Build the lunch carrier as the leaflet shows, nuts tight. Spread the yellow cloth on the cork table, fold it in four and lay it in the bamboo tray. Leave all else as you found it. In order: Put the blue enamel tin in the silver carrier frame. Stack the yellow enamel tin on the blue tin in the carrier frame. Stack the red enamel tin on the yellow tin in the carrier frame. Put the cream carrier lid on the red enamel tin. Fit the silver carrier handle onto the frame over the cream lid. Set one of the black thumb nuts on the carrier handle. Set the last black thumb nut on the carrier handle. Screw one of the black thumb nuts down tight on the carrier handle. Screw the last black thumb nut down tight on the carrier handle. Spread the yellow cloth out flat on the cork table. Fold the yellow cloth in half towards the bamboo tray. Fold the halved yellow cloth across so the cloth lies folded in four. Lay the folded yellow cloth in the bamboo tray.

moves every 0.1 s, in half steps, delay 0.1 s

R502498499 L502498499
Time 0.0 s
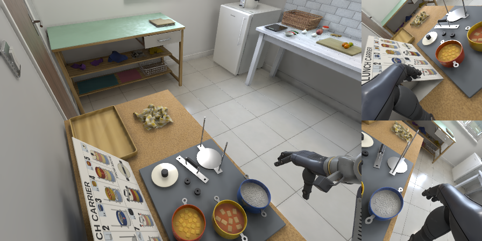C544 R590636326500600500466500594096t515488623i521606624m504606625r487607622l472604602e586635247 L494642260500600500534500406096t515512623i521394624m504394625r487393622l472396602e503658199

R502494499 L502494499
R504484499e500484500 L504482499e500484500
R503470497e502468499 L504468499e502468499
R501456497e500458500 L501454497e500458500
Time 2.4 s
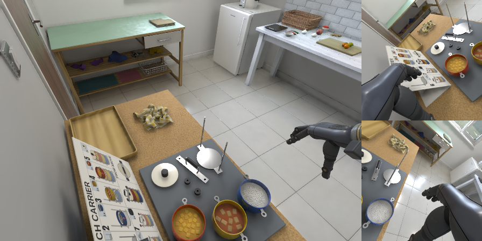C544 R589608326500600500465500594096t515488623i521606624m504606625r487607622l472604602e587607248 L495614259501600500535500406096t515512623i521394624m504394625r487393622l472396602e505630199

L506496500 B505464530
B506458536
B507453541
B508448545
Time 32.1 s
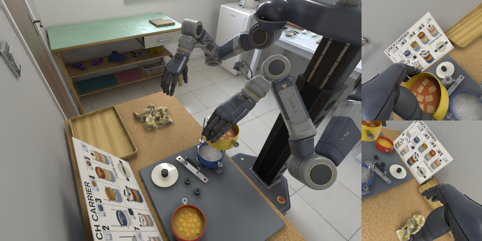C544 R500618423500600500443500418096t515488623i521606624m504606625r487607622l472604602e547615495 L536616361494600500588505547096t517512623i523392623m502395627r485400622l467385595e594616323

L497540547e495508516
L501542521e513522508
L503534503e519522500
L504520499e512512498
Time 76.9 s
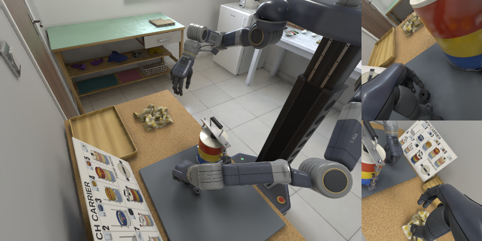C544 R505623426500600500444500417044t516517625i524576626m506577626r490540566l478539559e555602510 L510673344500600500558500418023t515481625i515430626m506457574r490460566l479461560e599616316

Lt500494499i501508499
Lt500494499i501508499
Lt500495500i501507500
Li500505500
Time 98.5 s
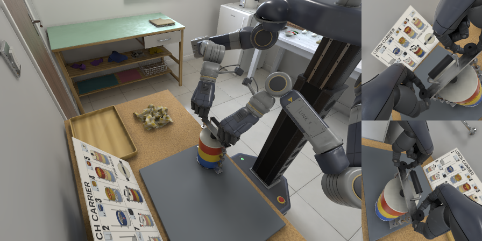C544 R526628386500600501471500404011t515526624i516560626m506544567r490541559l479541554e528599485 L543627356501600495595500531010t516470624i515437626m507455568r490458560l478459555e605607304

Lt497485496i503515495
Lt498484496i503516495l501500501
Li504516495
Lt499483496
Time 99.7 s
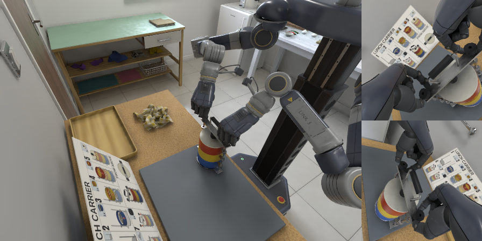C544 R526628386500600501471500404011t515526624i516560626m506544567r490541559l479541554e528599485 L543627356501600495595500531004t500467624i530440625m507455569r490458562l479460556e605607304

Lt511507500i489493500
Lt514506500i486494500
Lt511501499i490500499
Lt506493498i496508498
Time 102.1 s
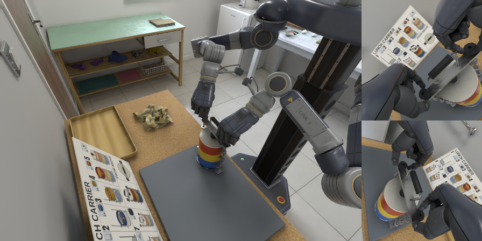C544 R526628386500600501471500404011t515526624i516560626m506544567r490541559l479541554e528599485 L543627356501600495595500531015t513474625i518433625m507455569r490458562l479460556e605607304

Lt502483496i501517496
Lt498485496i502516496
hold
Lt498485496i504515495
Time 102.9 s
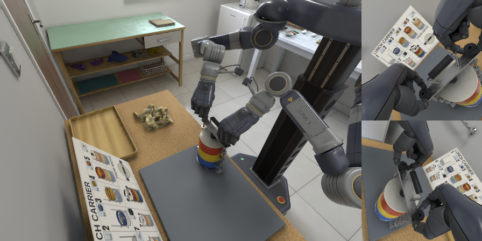C544 R526628386500600501471500404011t515526624i516560626m506544567r490541559l479541554e528599485 L543627356501600495595500531008t511470624i520438625m507455569r490458562l479460556e605607304

Lt501482496i500516495
Lt503482497i498516495
Lt496498500i502502500
Lt495500500i504499500
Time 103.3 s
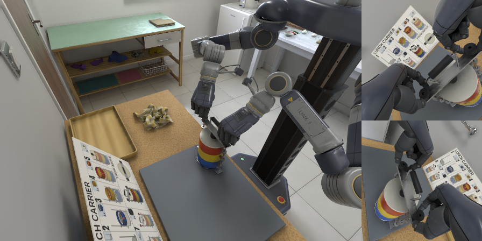C544 R526628386500600500471500404011t515526624i516560626m506544567r490542559l478541554e528599485 L543627356501600495595500531003t504466624i527442625m507455569r490458562l479460556e605607304

Lt495501500i504497500
Lt500504500i501495500
Lt507507500i494493500
Lt513508500i488493500
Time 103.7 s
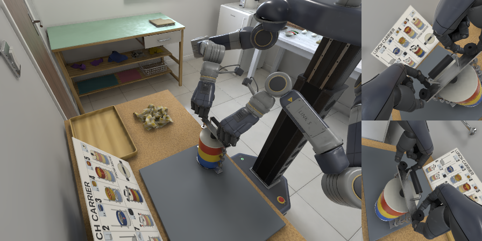C544 R526628386500600501471500404011t515526624i516560626m506544567r490542559l478541554e528599485 L543627356501600495595500531007t500468625i530438626m507455569r490458562l479460556e605607304

Lt514506500i487495500
Lt509500499i491501499
Lt505491498i497509498
Lt502484497i500516497
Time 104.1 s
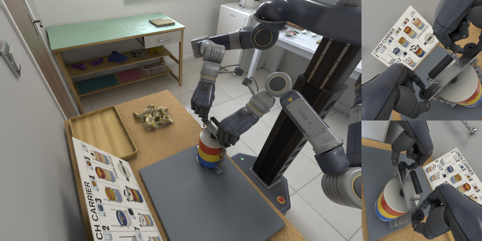C544 R526628386500600501471500404011t515526624i516560626m506544567r490542559l478541554e528599485 L543627356501600495595500531014t515474624i516434625m507455569r490458562l479460556e605607304

Lt498484496i502516496
hold
Lt498485496i503515495
Lt498485496i504515495
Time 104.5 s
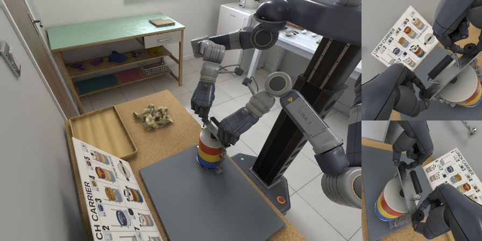C544 R526628386500600500471500404011t515526624i516560626m506544567r490542559l478541554e528599485 L543627356501600495595500531009t513470624i516437625m507455569r490458562l479460556e605607304

Lt498484496i504516495
Lt498483496i504516495
Lt499482496i503517495
Lt500481497
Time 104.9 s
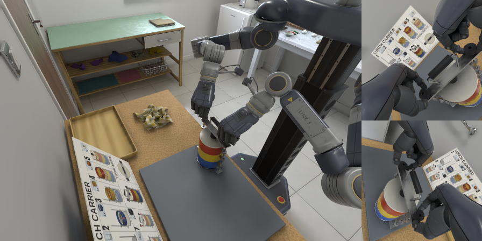C544 R526628386500600501471500404011t515526624i516560626m506544567r490542559l478541554e528599485 L543627356501600495595500531008t509469624i521439625m507455569r490458562l479460556e605607304

Li500517495
Lt497497500i503503500
Lt496499500i503500500
Lt496501500i504497500
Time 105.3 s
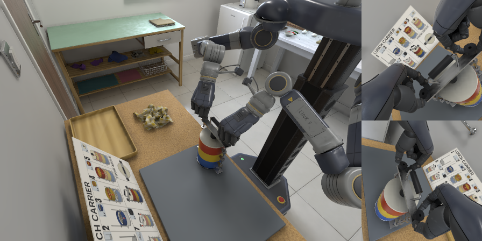C544 R526628386500600501471500404011t515526624i516560626m506544567r490542559l478541554e528599485 L543627356501600495595500531003t503466624i528442626m507455569r490458562l479460556e605607304

Lt498502500i502496500
Lt504506500i497494500
Lt511508500i490493500
Lt514507500i486494500
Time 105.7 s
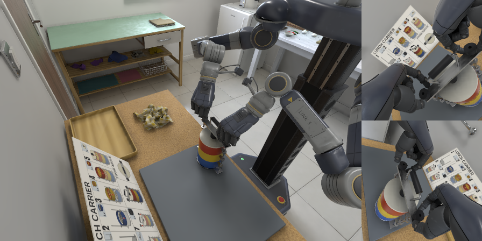C544 R526628386500600501471501404011t515526624i516560626m506544567r490542559l478541554e528599485 L543627356501600495595500531007t501468625i530438626m507455569r490458562l479460556e605607304

Lt511503499i489498499
Lt506495498i494506498
Lt503486497i499514497
Lt502483496i502517496
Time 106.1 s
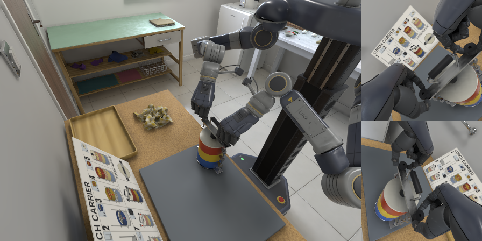C544 R526628386500600501471500404011t515526624i516560626m506544567r490542559l478541554e528599485 L543627356501600495595500531012t515472624i515435625m507455569r490458562l479460556e605607304

Lt499485497
Lt498485497i503515496
Lt498485496i504515495
Lt497484496i504516495
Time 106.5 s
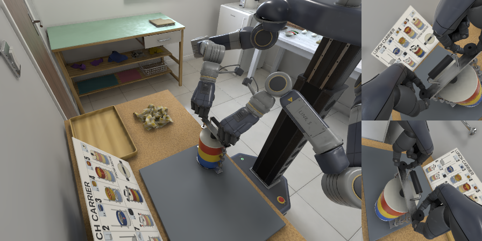C544 R526628386500600501471500404011t515526624i516560626m506544567r490542559l478541554e528599485 L543627356501600495595500531009t514470624i516437625m507455569r490458562l479460556e605607304

Lt498483496i504516495
Lt499482496i503517495
Lt500482496
Lt502481497i500517495
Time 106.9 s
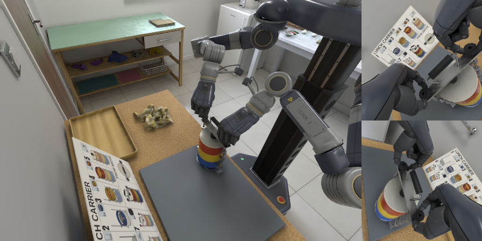C544 R526628386500600501471500404011t515526624i516560626m506544567r490542559l478541554e528599485 L543627356501600495595500531007t507469624i524439626m507455569r490458562l479460556e605607304

hold
Lt496498500i503501500
Lt496501500i504498500
Lt496503500i503497500
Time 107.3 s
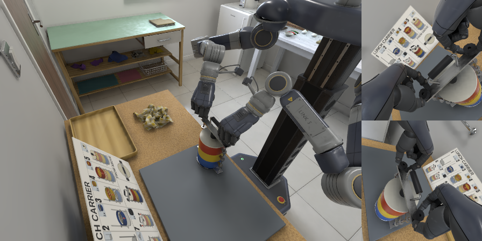C544 R526628386500600500471500404011t515526624i516560626m506544567r490542559l478541554e528599485 L543627356501600495595500531002t502465625i528442625m507455569r490458562l479460556e605607304

Lt501505500i499495500
Lt508507500i493493500
Lt513507500i487493500
Lt513505500i487495500
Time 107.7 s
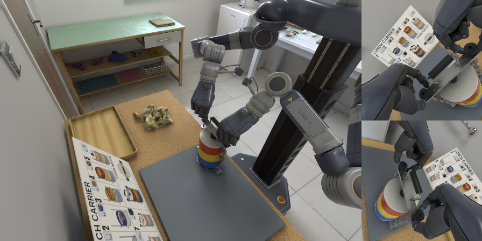C544 R526628386500600501471501404011t515526624i516560626m506544567r490542559l478541554e528599485 L543627356501600495595500531009t502470625i528437626m507455569r490458562l479460556e605607304

Lt509498499i492502499
Lt505489498i498511498
Lt502483496i501517496
Lt498485496i502516496
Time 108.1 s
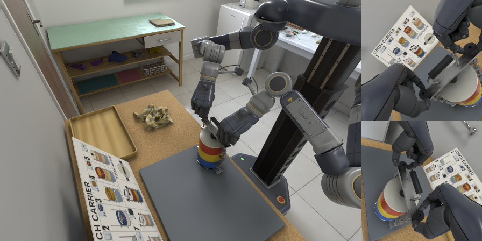C544 R526628386500600501471500404011t515526624i516560626m506544567r490542559l478541554e528599485 L543627356501600495595500531011t515471624i516436625m507455569r490458562l479460556e605607304

Lt498485496
Lt497485496i503515495
Lt498484496i504516495
Lt498483496i504516495
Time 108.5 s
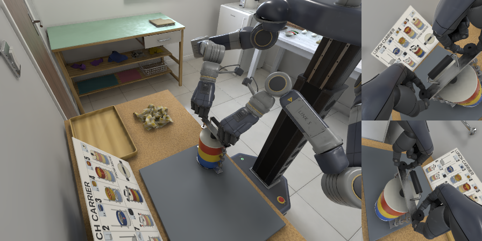C544 R526628386500600500471500404011t516526624i516560626m506544567r490542559l478541554e528599485 L543627356501600495595500531009t512470624i516437625m507455569r490458562l479460556e605607304

Lt499483496i504516495
Lt500482496i503516495
Lt501482496i502516495
Lt503482497i500516495
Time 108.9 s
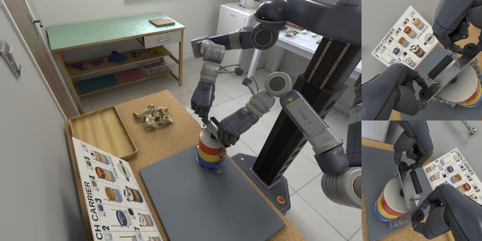C544 R526628386500600501471500404011t516526624i516560626m506544567r490542559l478541554e528599485 L543627356501600495595500531005t506468624i524440625m507455569r490458562l479460556e605607304

Lt497498500i503502500
Lt496501500i504499500
Lt495502500i504497500
Lt498504500i501496500
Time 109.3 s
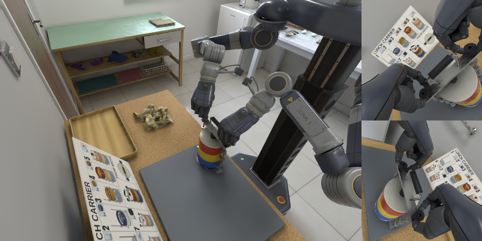C544 R526628386500600501471500404011t516526624i516560626m506544567r490542559l478541554e528599485 L543627356501600495595500531003t501466624i529441625m507455569r490458562l479460556e605607304

Lt505506500i495493500
Lt512507500i489493500
Lt515506500i487494500
Lt511502500i491500500
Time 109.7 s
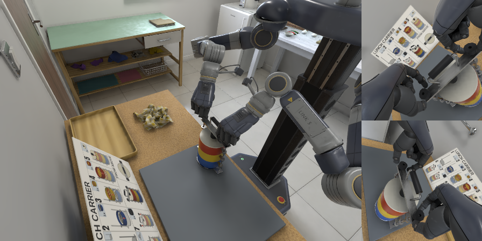C544 R526628386500600501471500404011t516526624i516560626m506544567r490542559l478541554e528599485 L543627356501600495595500531013t508472624i523434625m507455569r490458562l479460556e605607304

Lt506493499i496508499
Lt502485497i500515497
Lt501483496i501516496
Lt497486496i502515496
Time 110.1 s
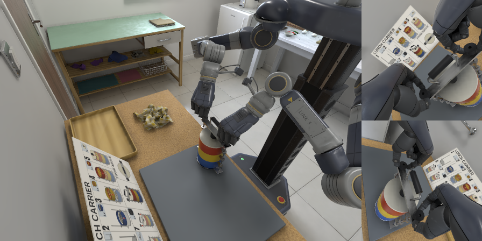C544 R526628386500600501471500404011t516526624i516560626m506544567r490542559l478541554e528599485 L543627356501600495595500531010t516471624i516437625m507455569r490458562l479460556e605607304

Lt497486496i503515495
Lt497485496i504515495
Lt498484496i504515495
Lt499483496i504516495
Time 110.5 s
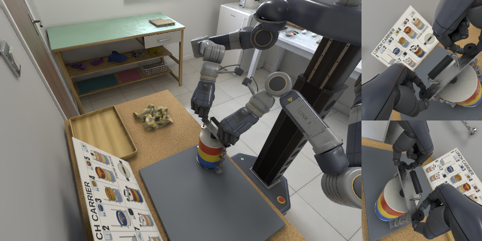C544 R526628386500600500471500404011t516526624i516560626m506544567r490542559l478541554e528599485 L543627356501600495595500531009t512470624i517438625m507455569r490458562l479460556e605607304

Lt499482496
Li501516495
Lt502482497i499516495
hold
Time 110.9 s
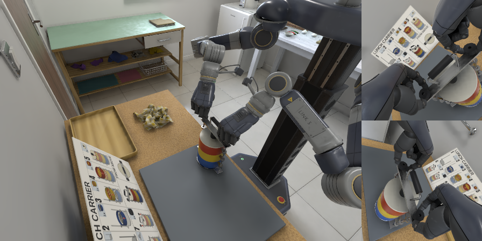C544 R526628386500600501471500404011t516526624i516560626m506544567r490542559l478541554e528599485 L543627356501600495595500531004t506467624i525441625m507455569r490458562l479460556e605607304

Lt496499500i504500500
Lt494502500i505498500
Lt496503500i504497500
Lt502505500i499494500
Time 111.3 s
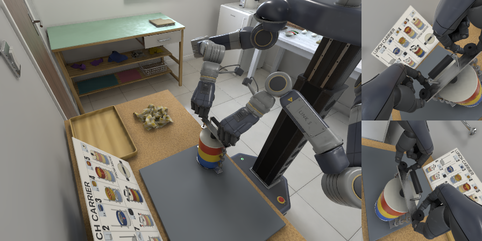C544 R526628386500600501471500404011t516526624i516560626m506544567r490542559l478541554e528599485 L543627356501600495595500531004t500467624i530441625m507455569r490458562l479460556e605607304

Lt509507500i491493500
Lt514507500i487493500
Lt512504500i488497500
Lt508496499i494504499
